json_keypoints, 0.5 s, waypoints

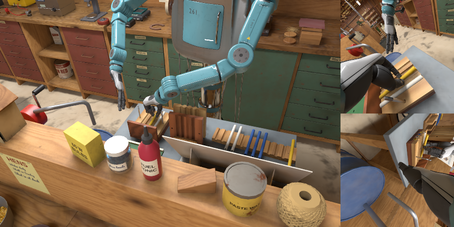R 473 -320 73, 73 -33 -60, 17 94 -31, 27, tips 55 104 74, 27 143 97, 4 148 108. L 438 -47 67, -8 -2 -100, -24 97 0, 0, tips 16 -36 124, 17 -56 125, 7 -45 63. Base. Camera 1099 591 835, -59 -49 -64, -59 80 -6
{"right": {"points": [385.8, -280.4, 145.4, 469.0, -341.9, 80.3, 476.9, -298.2, 65.9], "thumb": [55.2, 103.8, 74.1], "index": [26.7, 143.0, 97.1], "middle": [4.3, 148.1, 108.4]}, "left": {"points": [447.5, -44.4, 186.5, 435.3, -37.0, 67.0, 440.2, -56.4, 66.9], "thumb": [15.8, -36.2, 124.0], "index": [16.6, -56.2, 125.4], "middle": [6.5, -44.9, 62.9]}, "base": [0.0, 0.0, 0.000]}

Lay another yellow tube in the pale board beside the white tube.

{"right": {"points": [385.8, -280.4, 145.4, 469.0, -342.4, 80.5, 477.1, -297.8, 65.7], "thumb": [55.3, 103.8, 74.0], "index": [26.8, 143.0, 97.1], "middle": [4.3, 153.2, 102.2]}, "left": {"points": [447.9, -44.4, 184.8, 435.5, -36.9, 65.3, 440.4, -56.5, 65.3], "thumb": [15.3, -35.7, 124.0], "middle": [6.5, -45.0, 62.8]}, "base": [-0.1, 0.0, 0.000]}
